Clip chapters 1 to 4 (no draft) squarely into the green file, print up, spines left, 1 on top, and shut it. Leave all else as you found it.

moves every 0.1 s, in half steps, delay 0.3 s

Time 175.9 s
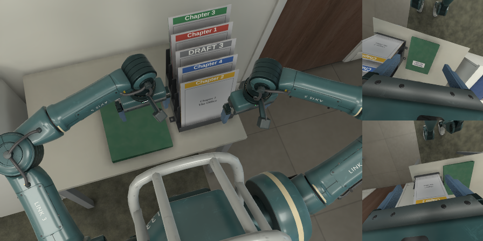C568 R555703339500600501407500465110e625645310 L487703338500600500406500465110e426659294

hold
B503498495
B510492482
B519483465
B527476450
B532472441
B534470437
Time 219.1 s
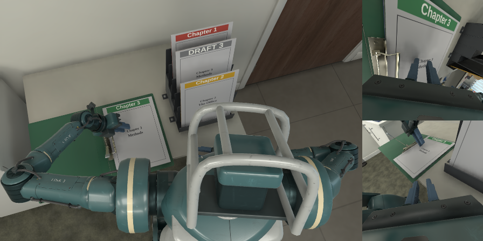C568 R527787335418550526531500595020e646743321 L462799361559579518575438523020e404720290

L544444514544518488500
L550436516550522488500
L550432516550522488500
L552432514550522486500
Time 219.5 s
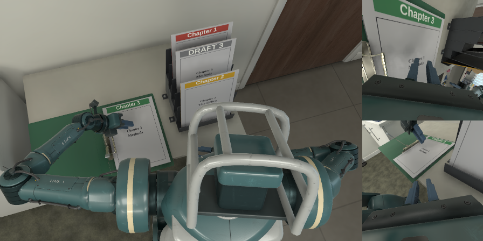C568 R527787335418550526531500595020e646743321 L467792363564572527573432506020e404718288

L552432514550522486500
L552432514550522488500
L554432512552522488500
L552434510550522486500
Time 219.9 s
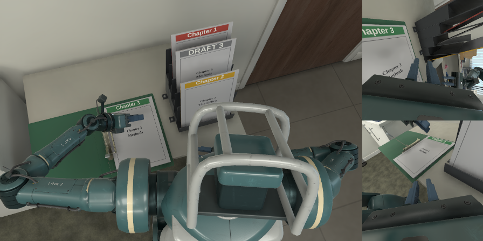C568 R527787335418550526531500595020e646743321 L478777366575552540565431468020e403716285

L552432510550522486500
L550432510552522486500
L550432508550522486500
L550436506546520488500
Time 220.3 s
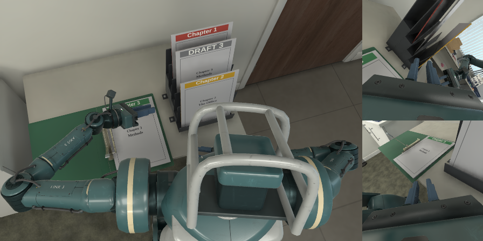C568 R527787335418550526531500595020e646743321 L489762369586528542550445434020e405722284

L552442508544518490500e530552528
L554460510530512492500
L556480514514506496500
L556494516506502498500
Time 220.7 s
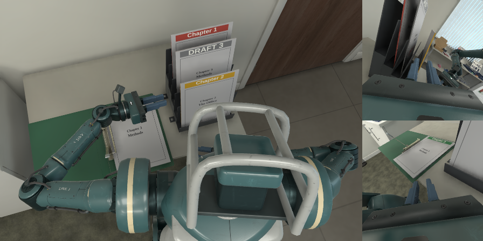C568 R527787335418550526531500595020e646743321 L501747371594505534534470411020e410736286

L554498518
L544500514
L528500508
L514500504
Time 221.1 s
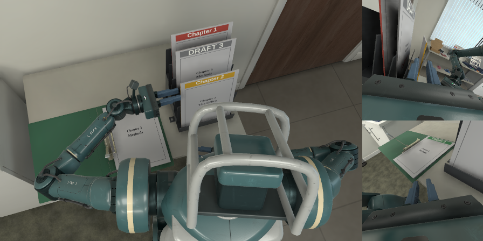C568 R527787335418550526531500595020e646743321 L513743374595499530529480406020e417744295

hold
hold
hold
L506502500
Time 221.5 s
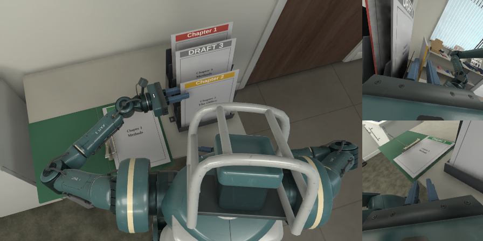C568 R527787335418550526531500595020e646743321 L519743376595499530529480407020e420746300

L512504500
L514504502
L514504504498500502500
hold
L502500500
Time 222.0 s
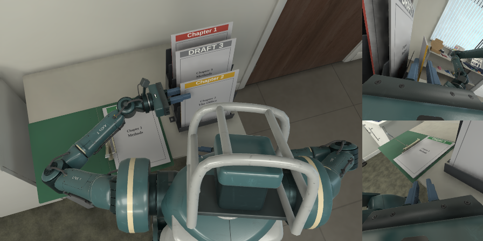C568 R527787335418550526531500595020e646743321 L520743376595499530529480407020e420747300

hold
hold
L500500500500500500480
hold
hold
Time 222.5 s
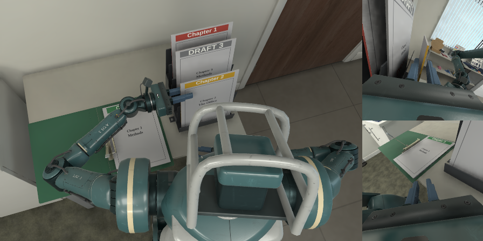C568 R527787335418550526531500595020e646743321 L522744376595500530530479407020e421746302

hold
hold
hold
hold
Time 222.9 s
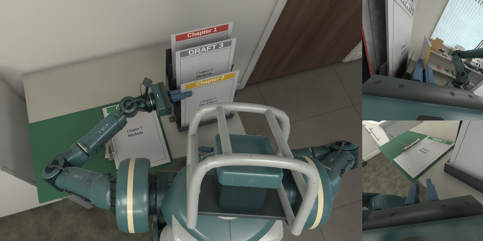C568 R527787335418550526531500595020e646743321 L522744376595500530530480407003e421746302

L492492496502500500500
L480484490
L456474484504500500500
L430470475508500500500
L402476467
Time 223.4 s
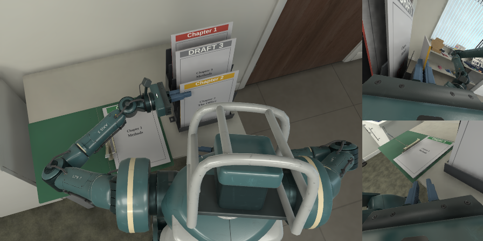C568 R527787335418550526531500595020e646743321 L520743376595500530530481406003e420746301

L384486463
L382490463
L386492465e467426434
L394492467
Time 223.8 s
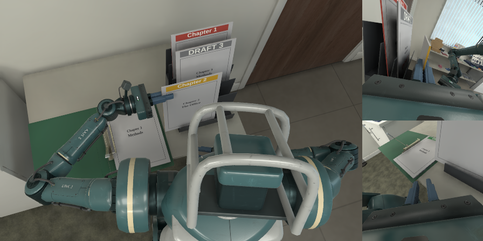C568 R527787335418550526531500595020e646743321 L503738369595500530530484406003e413739290

L398490469
L400492471500500498500
L404500479492500496500
L414508491482500494500
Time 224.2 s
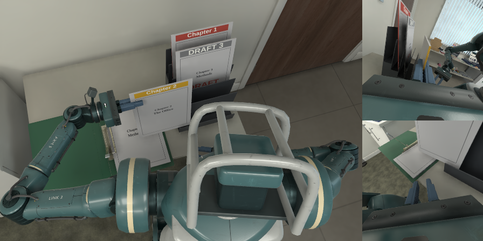C568 R527787335418550526531500595020e646743321 L478736362595500530530484406003e405723275

L446520514472498490500
L474530532462498488500
L484538538456498490500
L486544534456498492500e502516534
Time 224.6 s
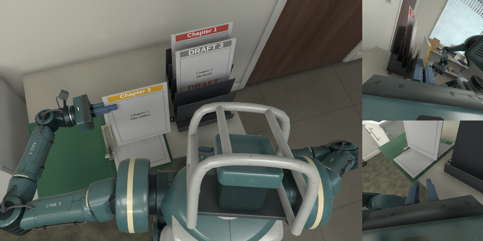C568 R527787335418550526531500595020e646743321 L459737358595501530529474408003e405720268

L490548530456498492500e512550524
L492556532450496492500e514552528
L492564534446496494500e516546532
L494572528444494494500e516540532
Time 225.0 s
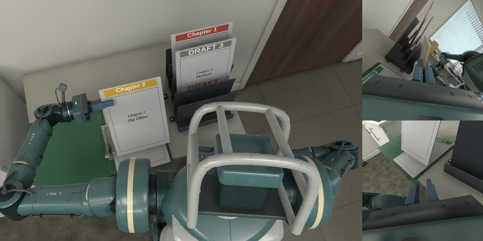C568 R527787335418550526531500595020e646743321 L456746366595503530527444422003e403717278

L494578524444492496500e516534532
L496582520444492498500
L498582516444490498500
L498584510444488500500
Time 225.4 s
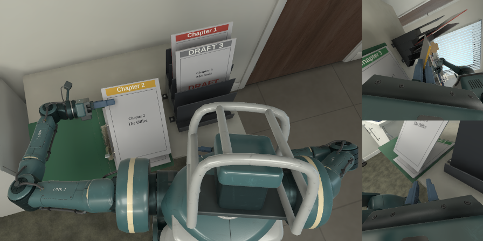C568 R527787335418550526531500595020e646743321 L454761372595511530525416452003e407728285

L498582506448488502500
L500568504462492502500
L500556502476496502500
L500538500488498500500
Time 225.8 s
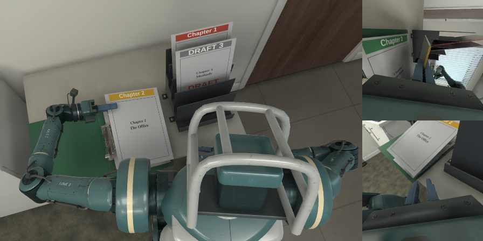C568 R527787335418550526531500595020e646743321 L453780376593524529527404493003e410734291

L500520500
L500508500
hold
L500500500
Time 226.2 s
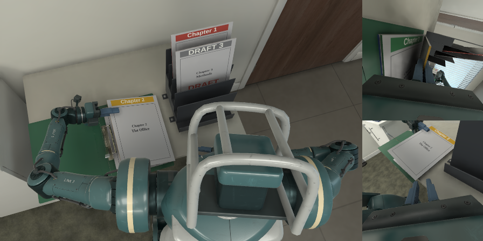C568 R527787335418550526531500595020e646743321 L454791376591529528528404510003e414739295

hold
L500500500498500500537
hold
L500500500498500504500
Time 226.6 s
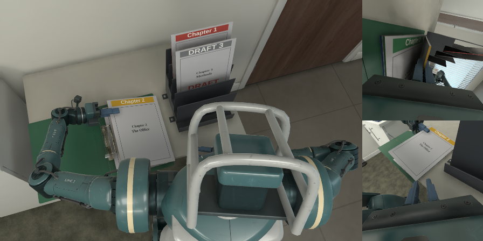C568 R527787335418550526531500595020e646743321 L454792376592529528527404509003e414740296

L500504500496498514500
L498508500492498528500
L496516498488500540500
L492524498486500546500
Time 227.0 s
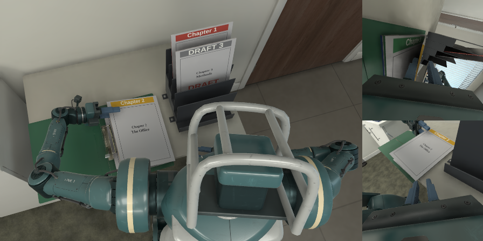C568 R527787335418550526531500595020e646743321 L454792376591532528530405511031e414739296

L486522496490498538500
L478514494494498524500
L474508492496500512500
L472500492
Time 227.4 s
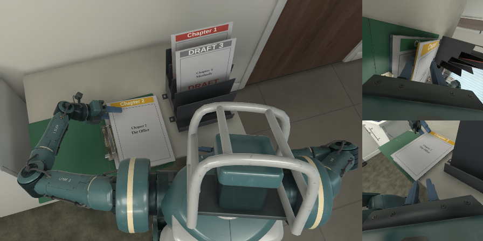C568 R527787335418550526531500595020e646743321 L453796376577559524556419519040e410731295

L474492490
L478484492
L486480496
L494482498
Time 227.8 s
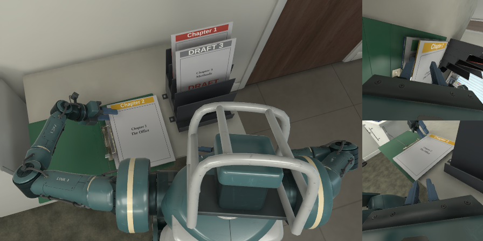C568 R527787335418550526531500595020e646743321 L447797374572566523563425521040e408728294

L498488500
hold
hold
hold
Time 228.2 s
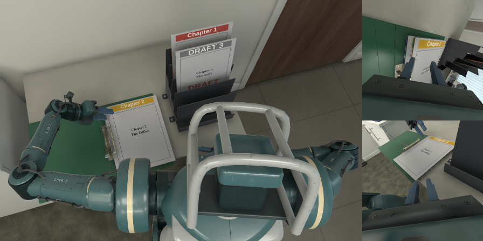C568 R527787335418550526531500595020e646743321 L444793373572566523563425521040e407725293

L518504498498500506480
L540510492496500516500
L568514477494502524500
L588516461492502524500
L580514453496500516500
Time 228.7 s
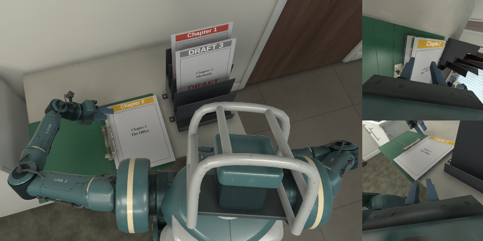C568 R527787335418550526531500595020e646743321 L446793373571567523564426521040e406724293

L558512451
L530516468
L512520488
L502518498
